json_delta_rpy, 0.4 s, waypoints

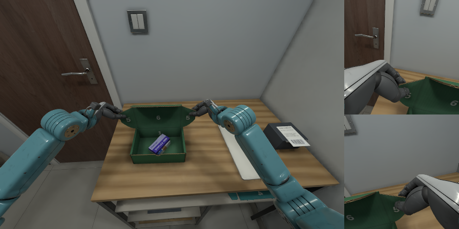R 591 -107 173, 34 68 -65, 90 -44 0, 0, tips 15 38 123, 20 50 124, 4 53 125. L 589 193 173, 34 -68 -65, -89 -45 0, 0, tips 15 -34 123, 20 -47 124, 5 -49 125. Base. Head -2 42. Camera 167 -3 550, 74 -3 -67, -4 -100 0

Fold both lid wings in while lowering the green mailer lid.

{"right": {"position": {"x": -26.7, "y": 13.1, "z": 0.5}, "rotation": {"roll": -1.2, "pitch": 0.8, "yaw": -12.4}, "thumb": {"thumb_x": 2.2, "thumb_y": 16.7, "thumb_z": -5.9}, "index": {"index_x": 0.1, "index_y": -8.6, "index_z": -4.3}, "middle": {"middle_x": 0.3, "middle_y": -8.3, "middle_z": -4.0}}, "left": {"position": {"x": -26.1, "y": -12.1, "z": 0.7}, "rotation": {"roll": 1.1, "pitch": 0.7, "yaw": 12.4}, "thumb": {"thumb_x": 1.9, "thumb_y": -18.1, "thumb_z": -6.7}, "index": {"index_x": -0.4, "index_y": 9.1, "index_z": -4.2}, "middle": {"middle_x": -0.7, "middle_y": 8.5, "middle_z": -4.6}}, "base": {"forward": 0.1, "left": 0.0, "turn_left": 0.0}}
